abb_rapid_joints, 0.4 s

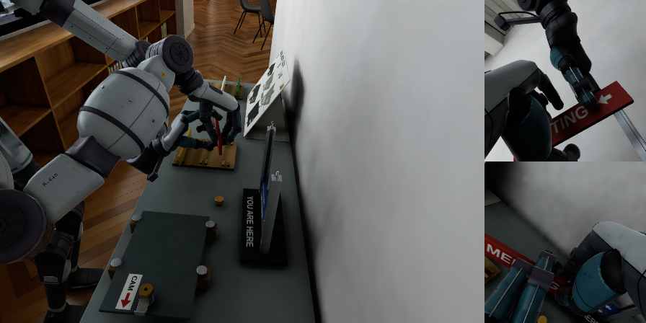R joints 47 40 -35 123 28 -92 45, 640 -174 221, 1 -1 -100, 100 1 1, 2, tips 22 46 153, 29 69 154, 6 69 154. L joints 67 17 -105 95 -75 -100 108, 642 -120 209, 100 -4 -3, -3 -2 -100, 39, tips 22 -17 145, 22 -100 147, 9 -54 92. Torso joints 533. Base. Camera 554 -896 663, 17 79 -58, 98 -16 7
T_ROB_R: MoveAbsJ [46.8,39.7,-35.0,122.9,27.6,-92.2,45.2], vmax, fine, tool0;
T_ROB_R: g_MoveTo 2.4;
T_ROB_R: Set_thumb [21.6,46.4,152.7];
T_ROB_R: Set_index [29.4,69.2,154.5];
T_ROB_R: Set_middle [5.5,69.2,154.0];
T_ROB_L: MoveAbsJ [66.5,16.8,-105.3,94.9,-75.2,-100.3,107.9], vmax, fine, tool0;
T_ROB_L: g_MoveTo 39.3;
T_ROB_L: Set_thumb [21.9,-17.1,145.0];
T_ROB_L: Set_index [22.3,-99.6,146.6];
T_ROB_L: Set_middle [8.6,-53.9,92.4];
Set_torso [532.5];
Set_base [0.0,0.0,0.0];

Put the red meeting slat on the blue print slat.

T_ROB_R: g_MoveTo 0.0;
T_ROB_R: Set_thumb [23.5,66.3,145.0];
T_ROB_R: Set_index [28.9,56.4,149.7];
T_ROB_R: Set_middle [6.5,62.8,151.6];
T_ROB_L: MoveAbsJ [59.8,23.2,-100.2,106.3,-78.6,-95.8,101.0], vmax, fine, tool0;
T_ROB_L: g_MoveTo 39.0;
T_ROB_L: Set_thumb [22.1,-17.0,144.9];
T_ROB_L: Set_index [22.3,-99.6,146.7];
T_ROB_L: Set_middle [8.7,-54.0,92.5];
Set_base [0.1,0.0,0.0];
